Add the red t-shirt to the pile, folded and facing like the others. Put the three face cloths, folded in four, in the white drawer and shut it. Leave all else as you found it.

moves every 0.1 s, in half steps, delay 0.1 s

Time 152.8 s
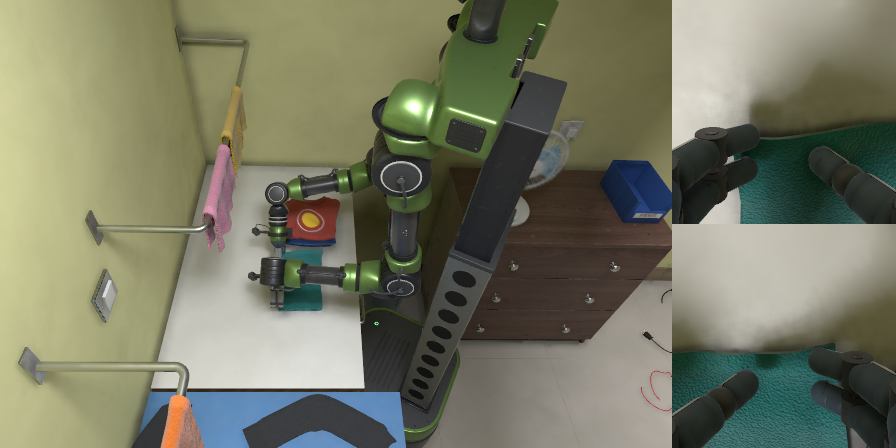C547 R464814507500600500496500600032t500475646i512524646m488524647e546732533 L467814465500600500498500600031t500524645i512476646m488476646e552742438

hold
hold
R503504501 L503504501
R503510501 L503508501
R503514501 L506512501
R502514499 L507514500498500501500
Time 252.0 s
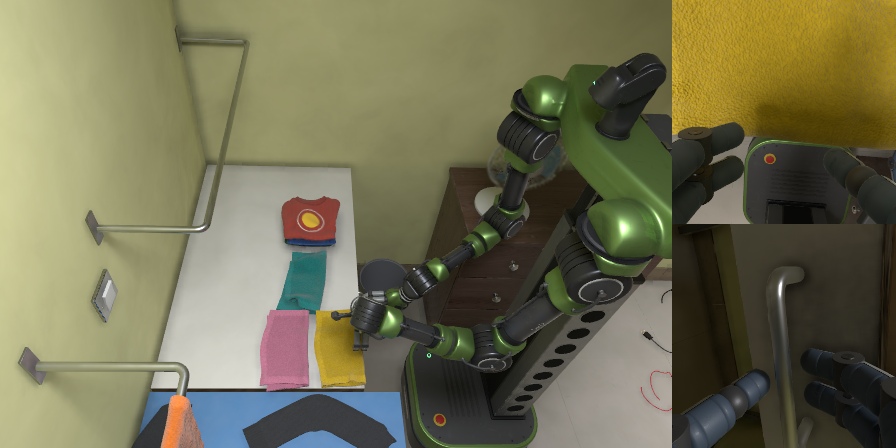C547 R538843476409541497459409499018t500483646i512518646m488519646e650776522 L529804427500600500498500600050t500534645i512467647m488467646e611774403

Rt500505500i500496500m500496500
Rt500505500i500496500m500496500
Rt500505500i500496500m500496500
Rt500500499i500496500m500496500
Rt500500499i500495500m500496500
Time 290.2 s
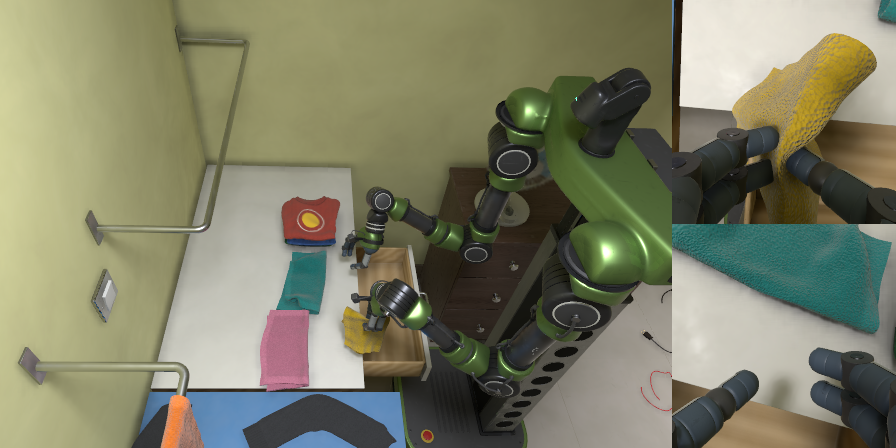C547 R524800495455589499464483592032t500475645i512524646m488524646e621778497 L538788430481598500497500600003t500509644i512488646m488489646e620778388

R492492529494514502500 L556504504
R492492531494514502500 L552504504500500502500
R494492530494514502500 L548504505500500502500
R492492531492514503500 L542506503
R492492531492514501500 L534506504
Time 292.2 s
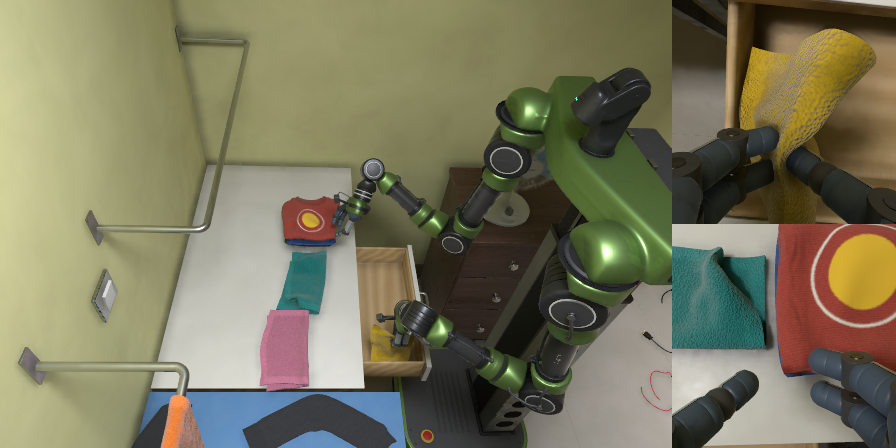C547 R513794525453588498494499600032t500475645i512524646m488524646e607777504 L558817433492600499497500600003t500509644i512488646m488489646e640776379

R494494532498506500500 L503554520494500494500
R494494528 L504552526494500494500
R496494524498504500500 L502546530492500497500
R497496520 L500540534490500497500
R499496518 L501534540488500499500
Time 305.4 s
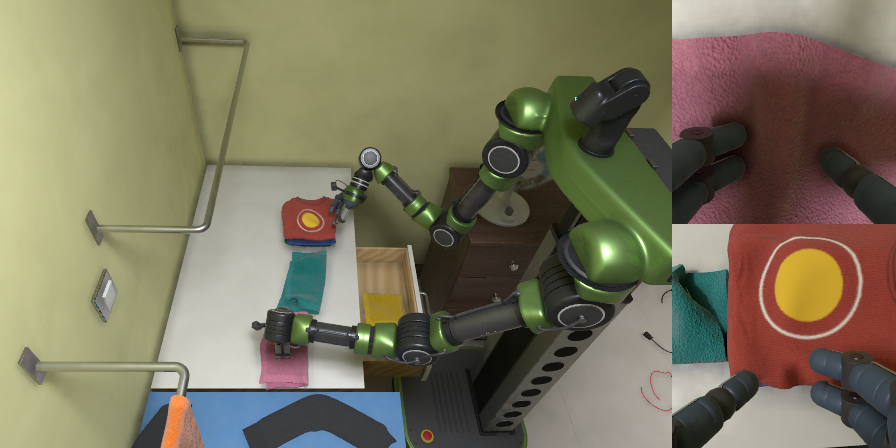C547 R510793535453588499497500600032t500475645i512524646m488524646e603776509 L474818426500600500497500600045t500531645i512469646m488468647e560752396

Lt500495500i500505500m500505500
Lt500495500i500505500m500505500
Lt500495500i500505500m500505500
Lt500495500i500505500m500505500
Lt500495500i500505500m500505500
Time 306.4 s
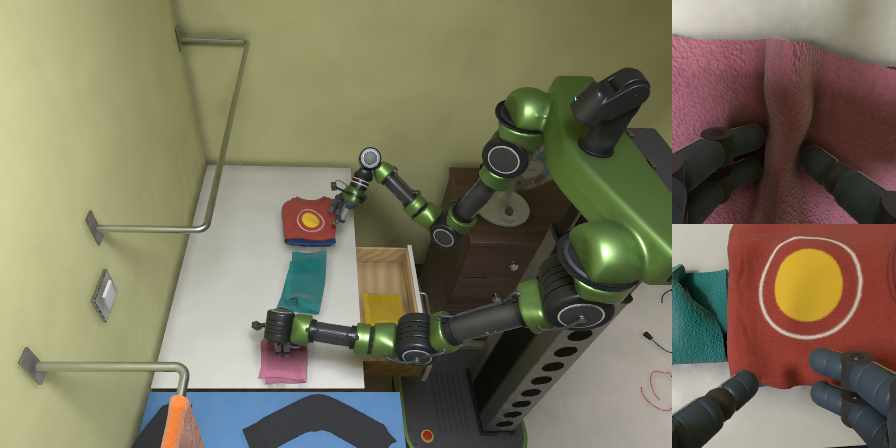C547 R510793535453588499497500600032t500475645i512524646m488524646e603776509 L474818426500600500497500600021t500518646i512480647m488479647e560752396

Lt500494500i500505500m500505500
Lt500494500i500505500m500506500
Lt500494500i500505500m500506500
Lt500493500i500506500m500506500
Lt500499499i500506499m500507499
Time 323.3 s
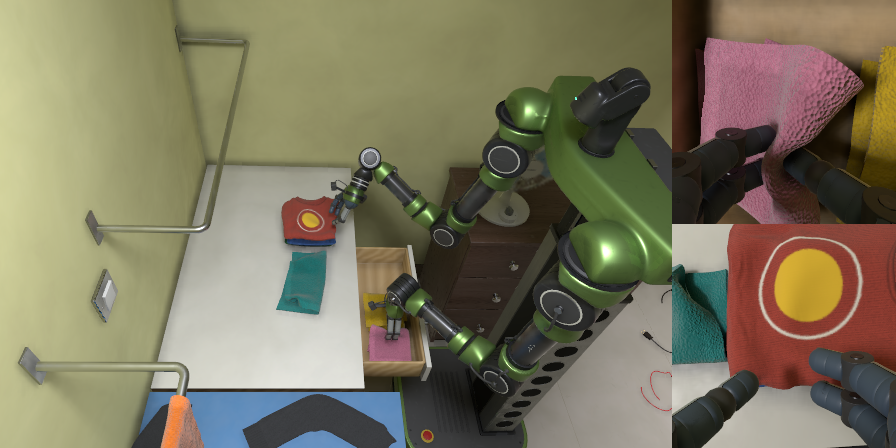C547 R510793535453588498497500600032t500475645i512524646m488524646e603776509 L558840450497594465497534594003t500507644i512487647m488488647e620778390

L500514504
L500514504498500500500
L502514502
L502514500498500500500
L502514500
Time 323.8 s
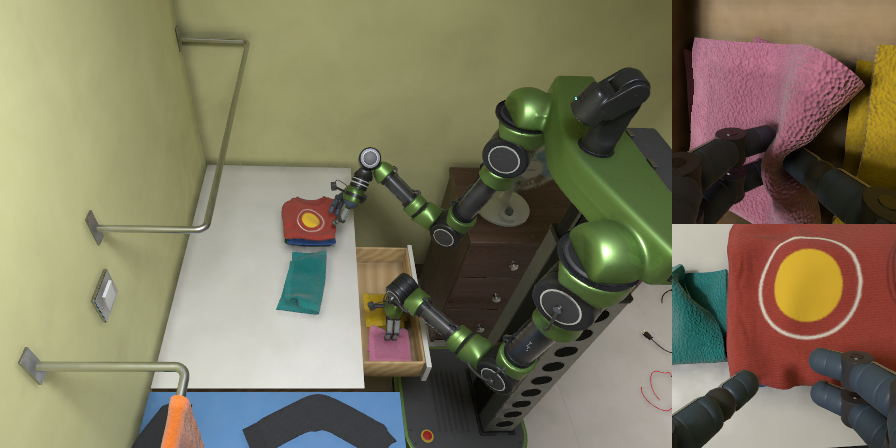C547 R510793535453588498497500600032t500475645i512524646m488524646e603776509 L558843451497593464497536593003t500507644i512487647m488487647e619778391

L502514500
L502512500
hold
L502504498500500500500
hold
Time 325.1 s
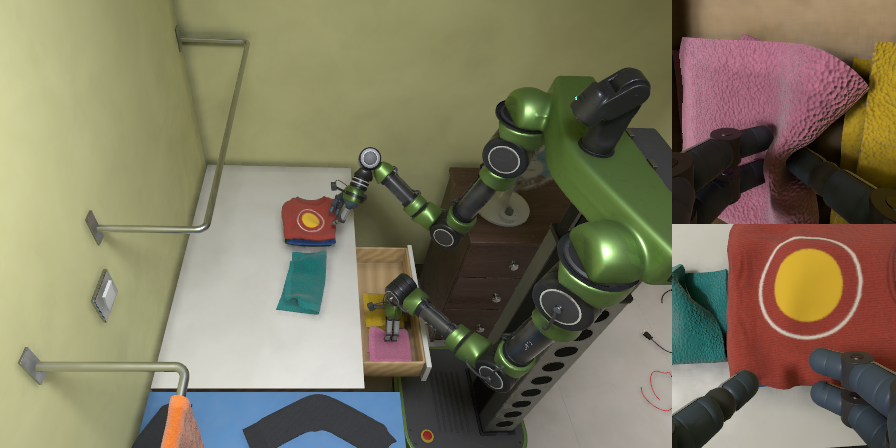C547 R510793535453588498497500600032t500475645i512524646m488524646e603776509 L558845451497593462497538593013t500514644i512483646m488483646e618778393

L502492504t500514501i500491501m500490501
L500492504t500504500m500497500
L500492504t500499500
L500492504i500500499
L502494504
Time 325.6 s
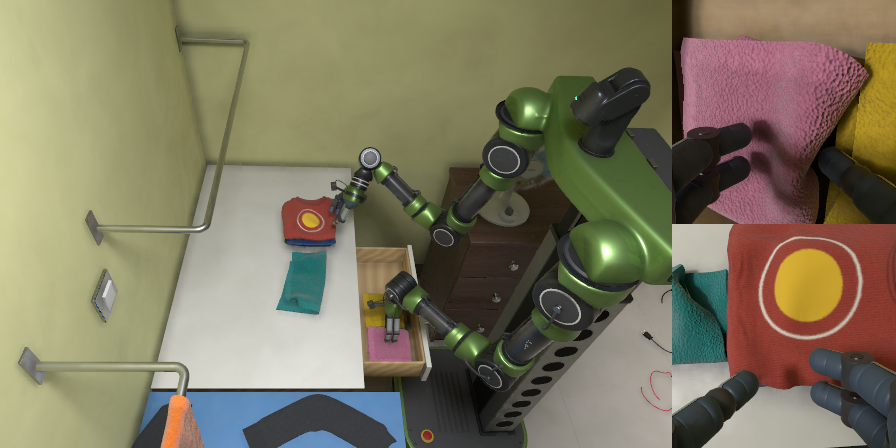C547 R510793535453588498497500600032t500475645i512524646m488524646e603776509 L558843452497592462497538593041t500530645i512472647m488472646e617778393

L502494504
L502492504
hold
L502492502i500500501
hold
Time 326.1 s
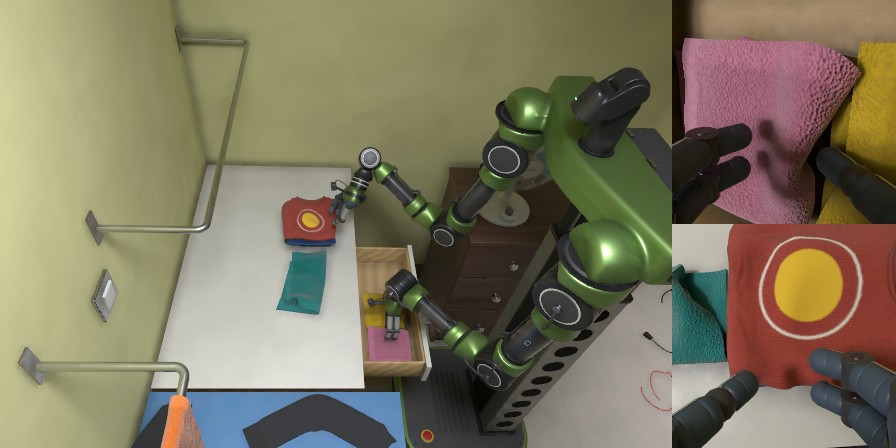C547 R510793535453588498497500600032t500475645i512524646m488524646e603776509 L558842453497592462497538592041t500529645i512472646m488472646e617777394

hold
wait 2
L500494500
L500488500502500500500
L502480502504500500500
L502474502506502502500
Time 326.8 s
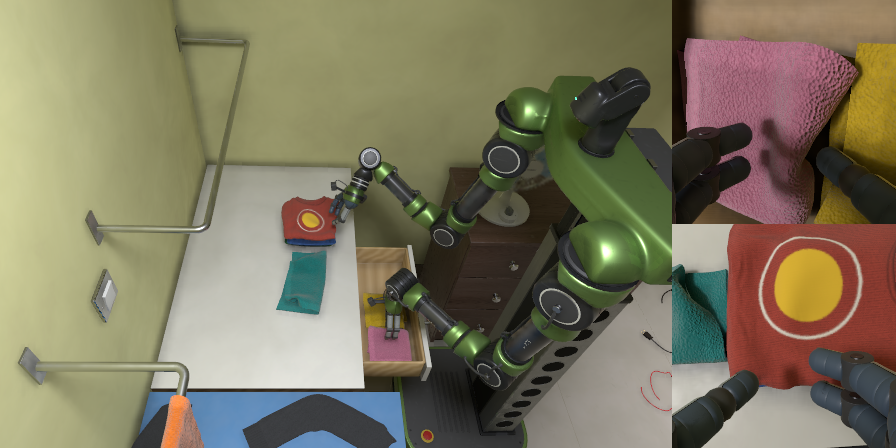C547 R510793535453588498497500600032t500475645i512524646m488524646e603776509 L558841454497593462497538593040t500529645i512472647m488472646e617777394

L504468502508502501500
L502464502510502501500
L502460500510500501500
L502458500510500503500
L504458498512500503500
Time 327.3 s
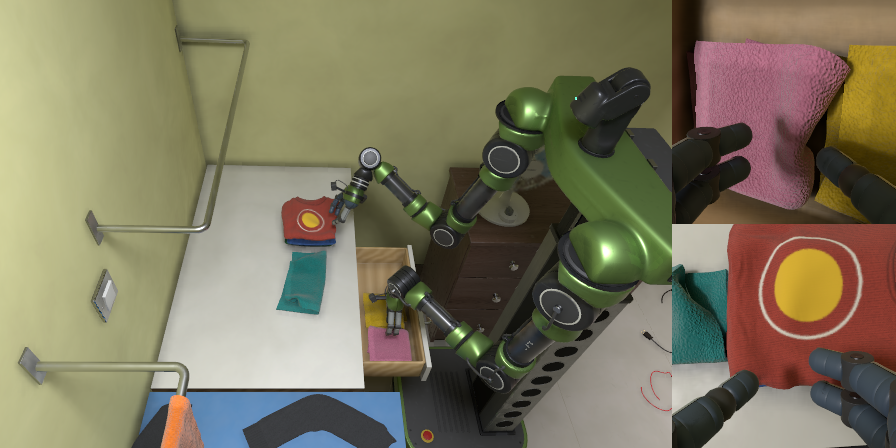C547 R510793535453588498497500600032t500475645i512524646m488524646e603776509 L558834454496595468498532595040t500529645i512472647m488472646e619778391

L504458496512502505500
L503458492514502505500
L503458492514502505500
L503460490514500503500
L503460488512500503500
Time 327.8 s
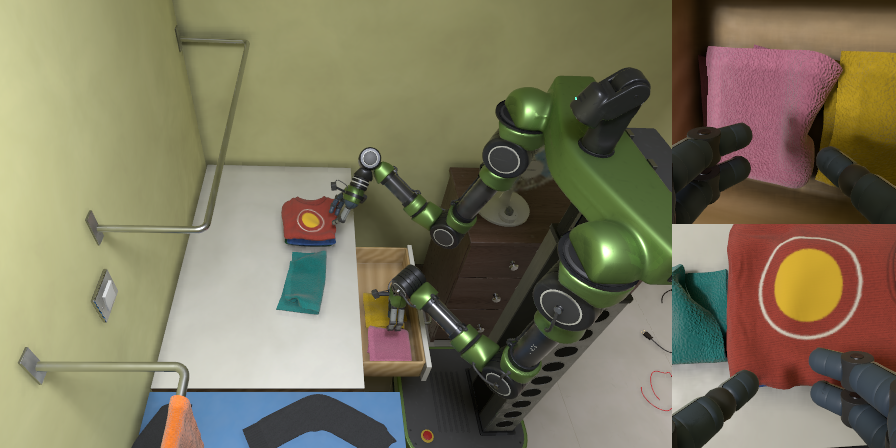C547 R510793535453588498497500600032t500475645i512524646m488524646e603776509 L558826454493597477498523597040t500529645i512472647m488472646e623778387

L503462488512500503500
L503466488510500503500
L503472490508500503500
L503480490
L504488494504500502500
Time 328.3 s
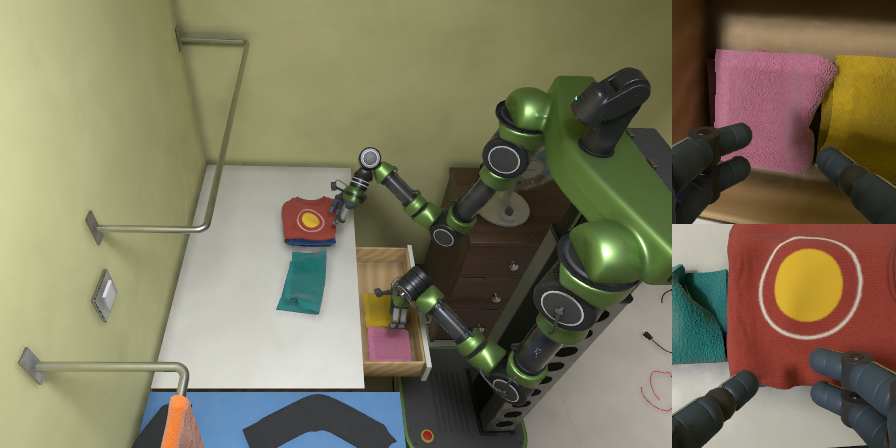C547 R510793535453588498497500600032t500475645i512524646m488524646e603776509 L558819452491598484498516599040t500529645i512472647m488472646e625778385

L502494496
hold
hold
hold
R499498492t500491500i500509500m500509500 L502496494
R495498486500502498500t500486500i500514500m500514500 L503494488
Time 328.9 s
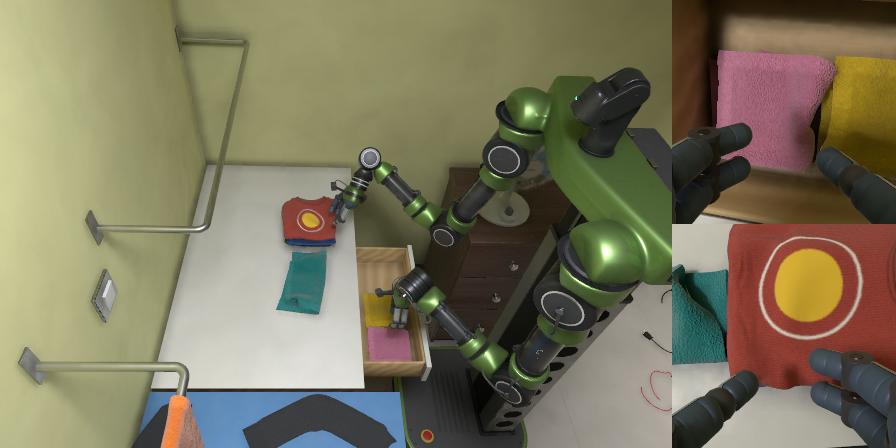C547 R510793535453588498497500600032t500475645i512524646m488524646e603776509 L559818451490599486497514599040t500529645i512472647m488472646e626778384

R488498475500502494500 L504490478
R484498465499502492500t500493500 L506486472502500502500
R479498455499502490500 L508484463504500502500
R474498450501502490500 L507482457
R472498446501502490500 L507480453504502502500
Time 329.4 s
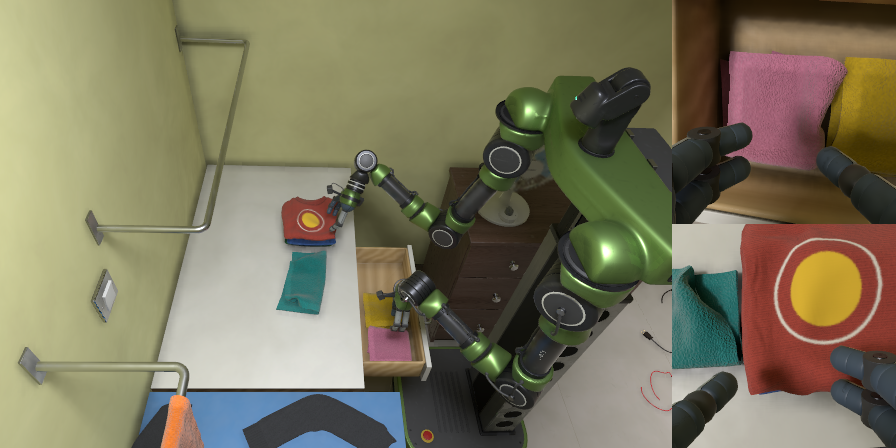C547 R508793530457590499499501600059t500462645i512537646m488537646e601775508 L559816447490599487497513599040t500529645i512472647m488472646e629778382

R472498446499502488500 L509480449
R474500446499502488500 L509480449504500502500
R474500448499504488500 L509482449
R474500448499504488500 L509484449504500502500
R474500448499504488500 L511484449
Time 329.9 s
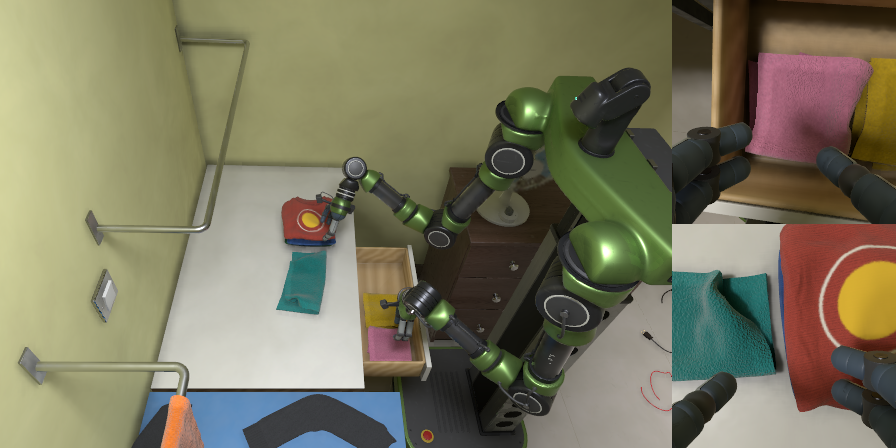C547 R502794519465594500501501600059t500461645i512538646m488537646e595774507 L560812437489599490498510599040t500529645i512472647m488472646e637777378

R474502450499502488500 L508484447504500502500
R474502450499502488500 L508486447
R475502452499502488500 L508488447504500502500
R477504451499502488500 L510488447
R477508453499502488500 L510488445504500502500
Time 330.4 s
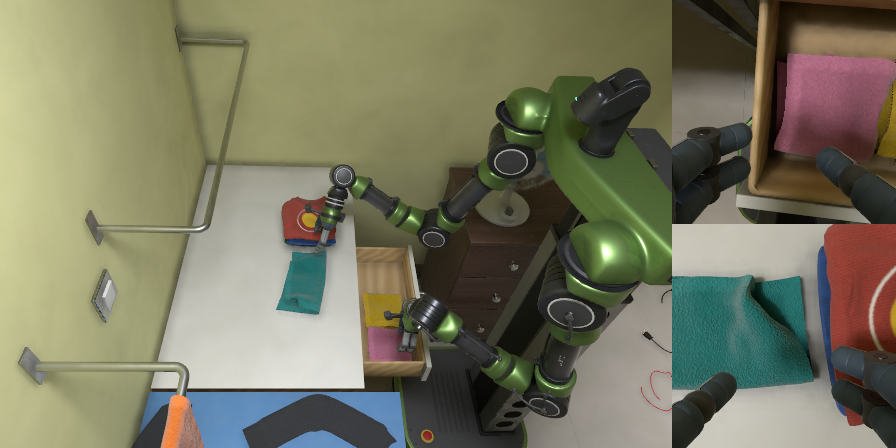C547 R497794510473596500503501600059t500461645i512538646m488537646e590772505 L562809428488599493498507600040t500529645i512472647m488472646e643775376

R477512453499502486500 L510488445
R477516455499502486500 L510490443504500502500
R477520453499502486500 L510490443
R477522455501502488500 L510490443504500502500
R477526455501502488500 L512492441
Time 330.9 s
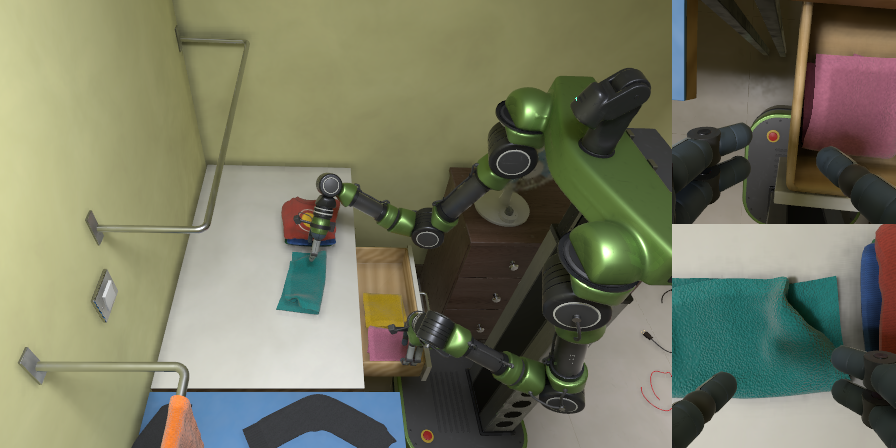C547 R492797500483598500504501600059t500461645i512538646m488537646e583770504 L563807416487599496498504600040t500529645i512472647m488472646e651774379

R477528457499502488500 L512492441504500502500
R479530459499502488500 L512494441
R479530463499502488500 L510494445
R482528467499502490500 L511494451502500500500
R486522473499502492500 L509496459502500500500
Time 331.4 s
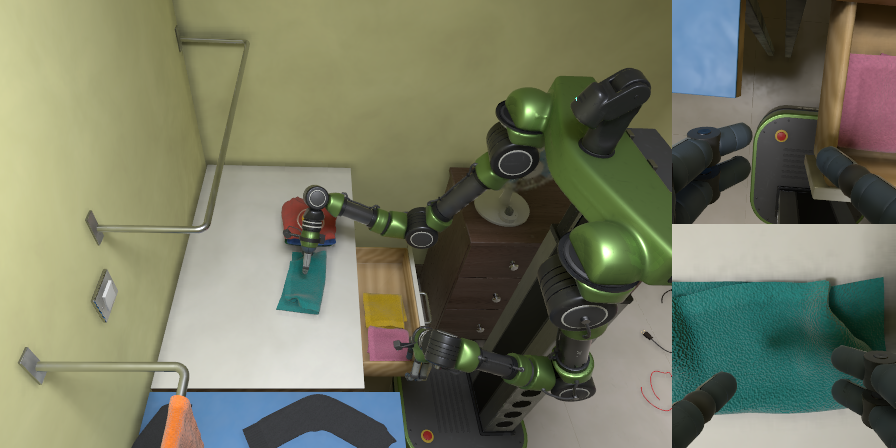C547 R487803492492600500506500600059t500461645i512538646m488537646e577767501 L565806405486599498498501600040t500529645i512472647m488472646e657772385

R491516481500502494500 L508496469
R497508488 L505498482
R500504494500500498500
hold
hold
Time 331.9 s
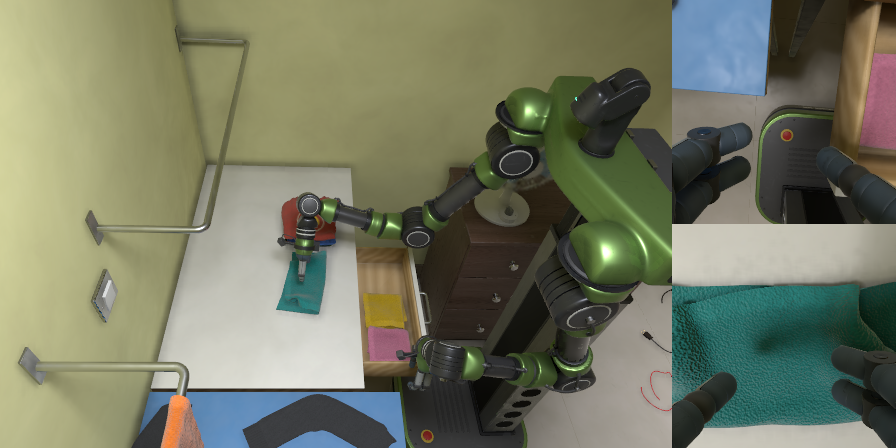C547 R485807488496600500507500600059t500461645i512538646m488537646e574765500 L566805399486599499498500600040t500529645i512472647m488472646e658772390

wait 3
R502500500
R502506500
R502512500
R502518500500500498500
R502522500
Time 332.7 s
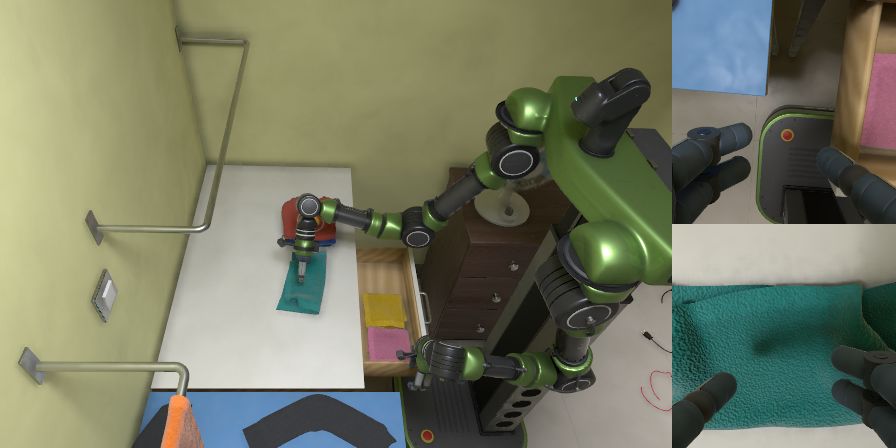C547 R485808488496600500506500600059t500461645i512538646m488537646e574765500 L566805399486599499498501600040t500529645i512472647m488472646e658772390

R500526500500500498500
R500528500500500498500
R500528500500500498500
R502528500
R502524500500500498500
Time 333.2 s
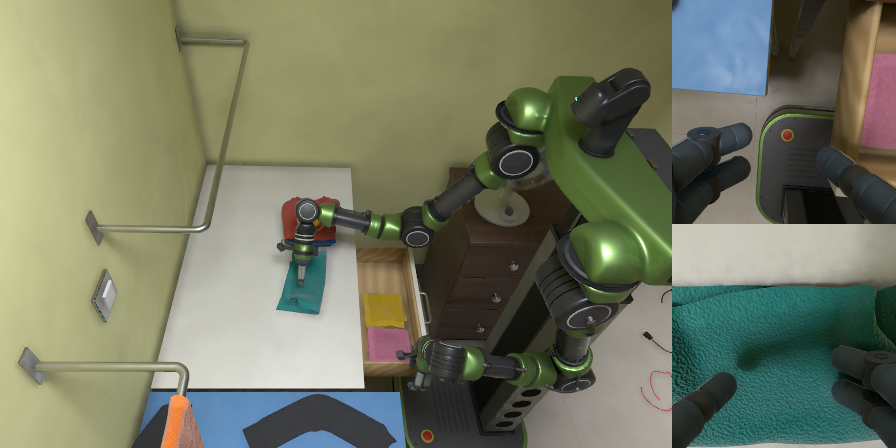C547 R485814488498600500506500600059t500461645i512538646m488537646e573765500 L566805399486599499498501600040t500529645i512472647m488472646e658772390

R502520500
R502514500
hold
hold
hold
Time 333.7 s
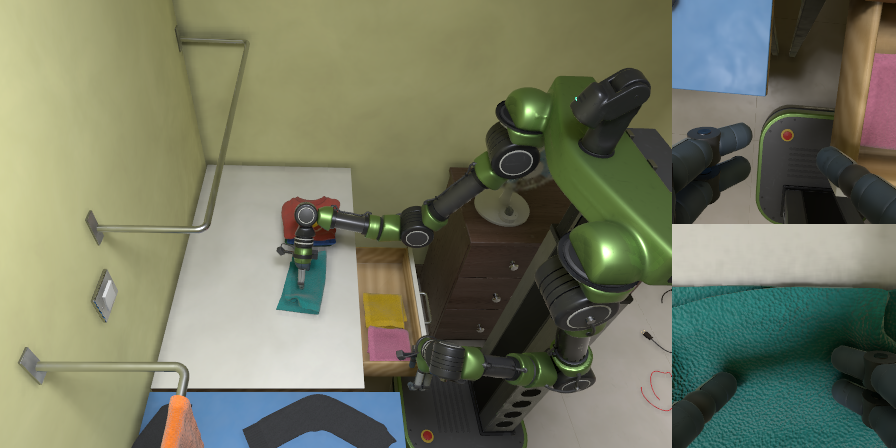C547 R485817488499600500506500600059t500461645i512538646m488538646e573765500 L566805399486599499498501600040t500529645i512472647m488472646e658772390

hold
R502500500
R502502500
hold
R502502500
R502502500
R502504500m500501500
hold
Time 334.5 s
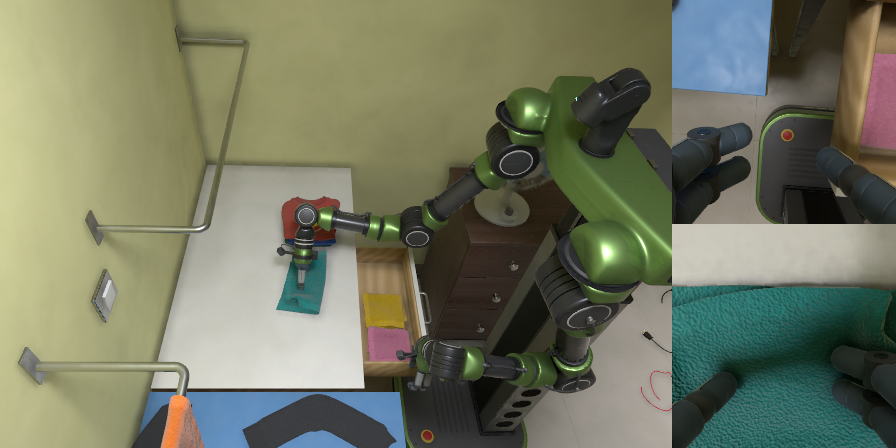C547 R485818488499600500506500600060t500461645i512538646m488538646e573765500 L566805399486599499498501600040t500529645i512472647m488472646e658772390

hold
R502502500500500498500i500501501
hold
Rm500501501
R502502500500500500500t500499500
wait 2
Rt500505500i500495500m500495500
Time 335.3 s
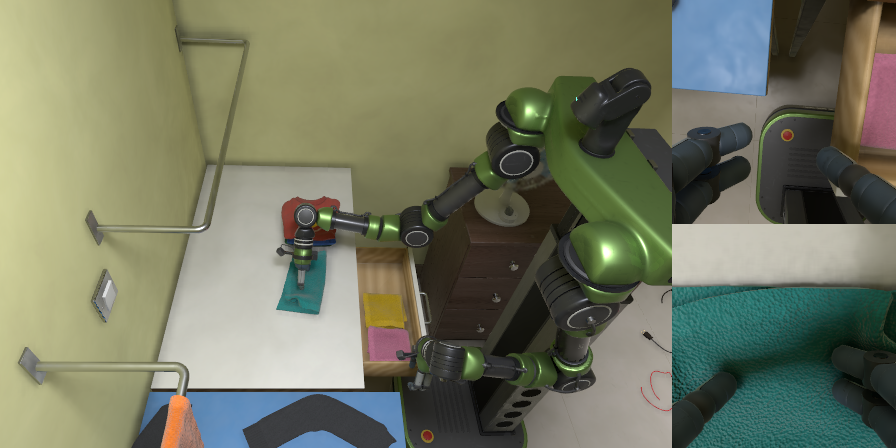C547 R485818488500600500506500600060t500461645i512538647m488538647e573765500 L566805399486599499498501600040t500529645i512472647m488472646e658772390

R502504502
Rt500505500i500495500m500495500
R502504500t500505500i500494500m500495500
Rt500505500m500495500
Rt500505500i500494500m500494500
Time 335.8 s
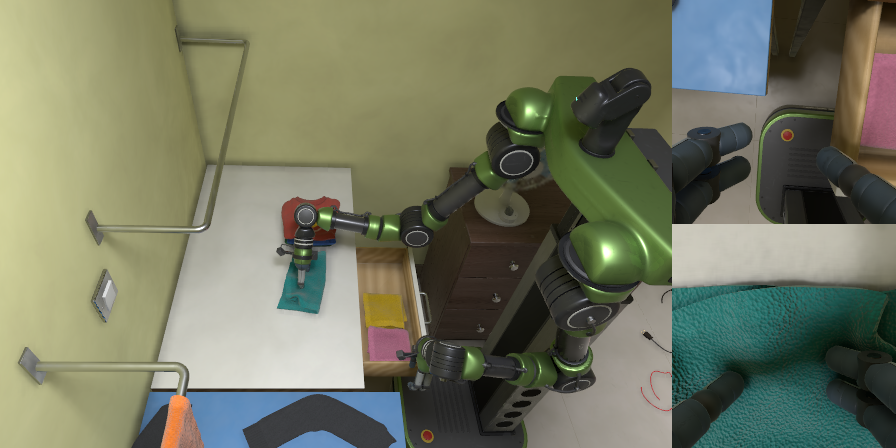C547 R485818488500600500506500600050t500467645i512534647m488534647e573765500 L566805399486599499498501600040t500529645i512472647m488472646e657772390

Rt500505500i500494500m500494500
Rt500505500i500494500m500494500
R502506500t500505500i500494500m500494500
Rt500505500i500494500m500494500
R504504500t500505500i500494500m500494500
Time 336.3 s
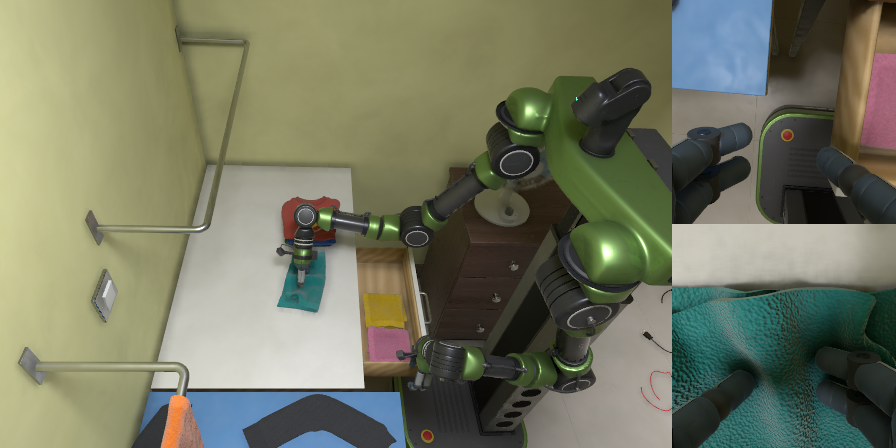C547 R485818488499600500506500600037t500473646i512527647m488527647e572765500 L566805399486599499498501600040t500529645i512472647m488472646e657772390

Rt500505500i500494500m500494500
Rt500505500i500494500m500494500
Rt500505500i500494500m500494500
R502506498t500505500i500494500m500494500
Rt500505500i500494500m500494500
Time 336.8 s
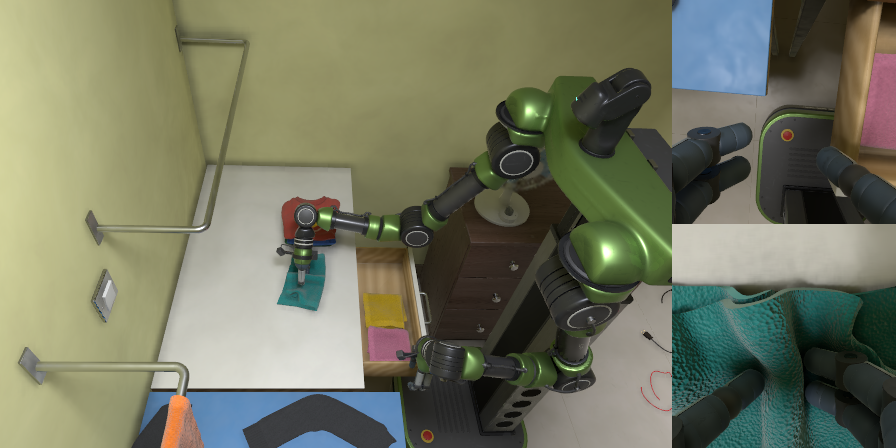C547 R485818488499600500506500600024t500480646i512520647m488520647e573765500 L566805399486599499498501600040t500529645i512472647m488472646e657772390

Rt500505500i500493500m500494500
R504504500t500506500i500493500m500494500
Rt500506499i500493499m500493499
R504506500t500506500i500492499m500493499
Rt500501499i500492499m500493499
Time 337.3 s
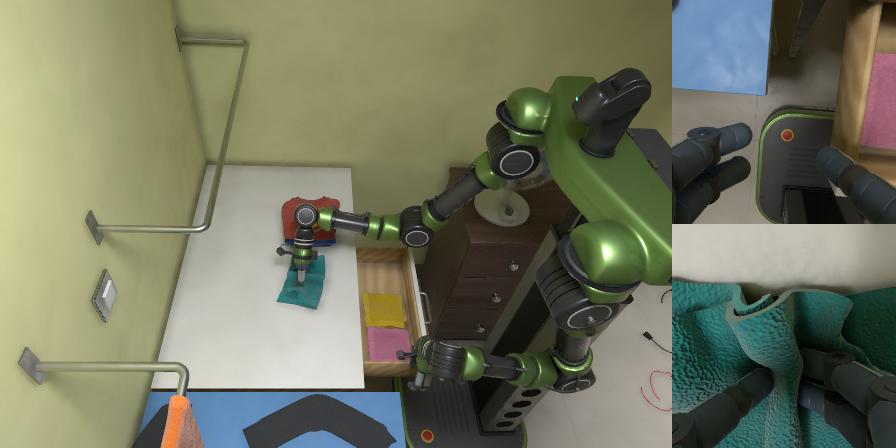C547 R485818488499600500506500600011t500485646i512514648m488513647e572765500 L566805399486599499498501600040t500529645i512472647m488472646e657772390

Ri500497499m500493499
Rt500508497i500493497m500494498
R502504498t500521491i500484493m500486493
Rt500531483i500476488m500477488
Rt500533480i500474486m500475486
R504504500m500476487
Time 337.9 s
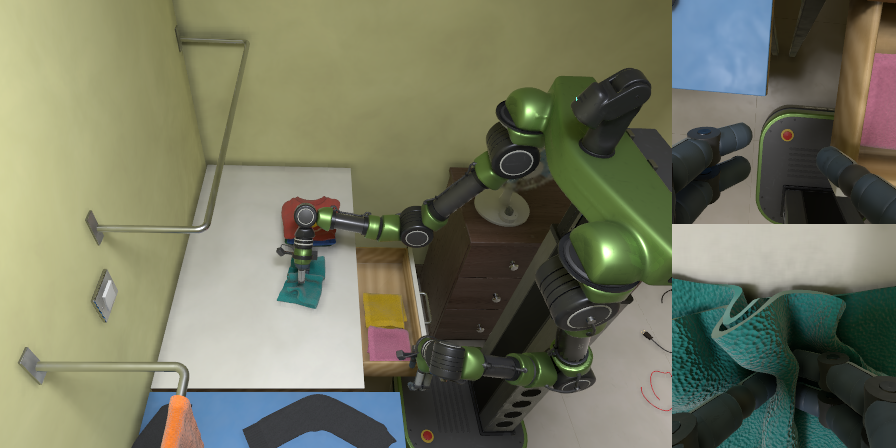C547 R485818488500600500506500600005t500488645i512510646m488509646e572765500 L566805399486599499498501600040t500529645i512472647m488472646e657772390

Rt500531481
Ri500475487
R502504500
R502506500
hold
hold
R502504500
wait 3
R504506500
hold
R504504500
hold
hold
R502506500
hold
hold
R504504500
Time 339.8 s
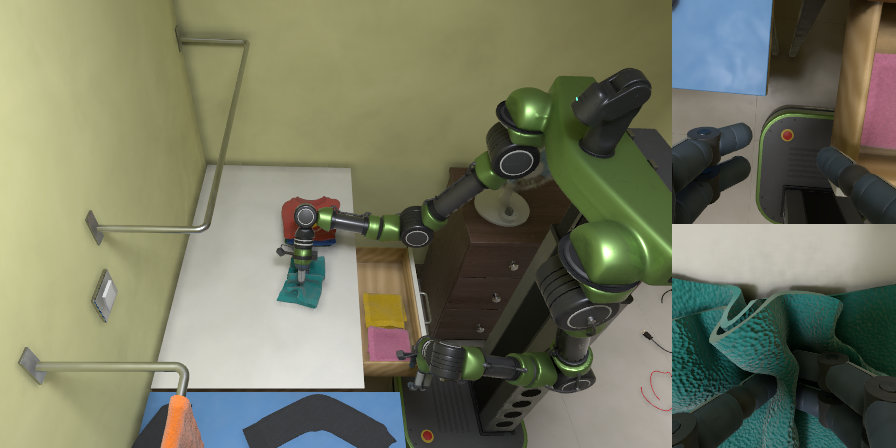C547 R485818488499600500506500600004t500488644i512510646m488509646e572765500 L566805399486599499498501600040t500529645i512472647m488472646e657772390

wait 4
R502496500500500500500
R502494500
R502484500
R504474500498500502500
R502464500
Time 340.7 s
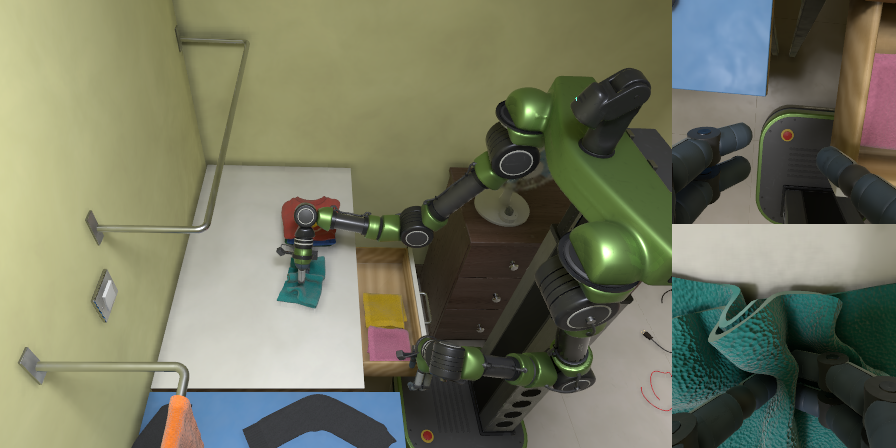C547 R485817488500600500506500600004t500488644i512510646m488509646e573765500 L566805399486599499498501600040t500529645i512472647m488472646e657772390

R502456500498500504500
R502452500
R502452500500500504500
R502452500500500504500
R502452500500498506500
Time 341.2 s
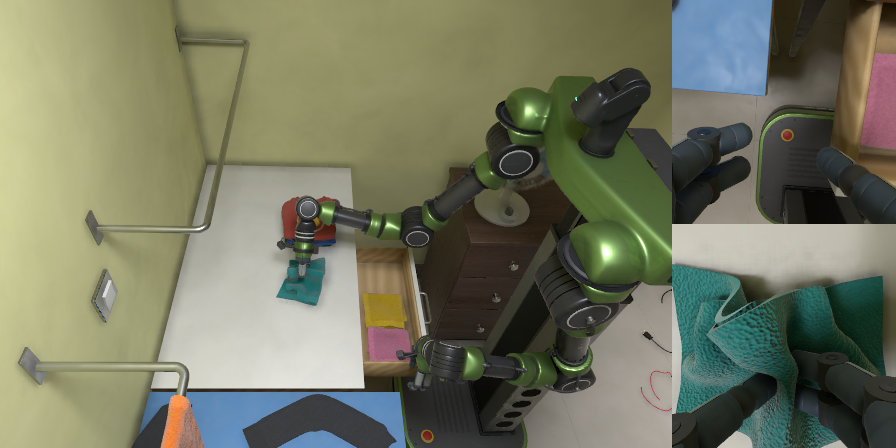C547 R485809488497600500506500600004t500488644i512510646m488509646e573765500 L566805399486599499498501600040t500529645i512472647m488472646e658772390

R504450500499498508500
R504450500499498510500
R506452500499498510500
R506452500501498510500
R508452501501498510500
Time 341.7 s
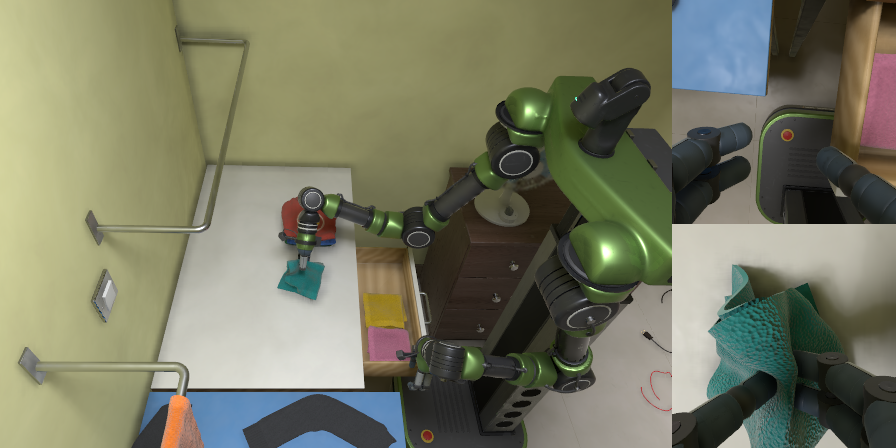C547 R485799488491600499505501600004t500488644i512510646m488509646e575766500 L566805399486599499498501600040t500529645i512472647m488472646e658772390

R508452501501498510500
R510452501499498510500
R510452499499498510500
R510456499499498510500
R508460499501498510500
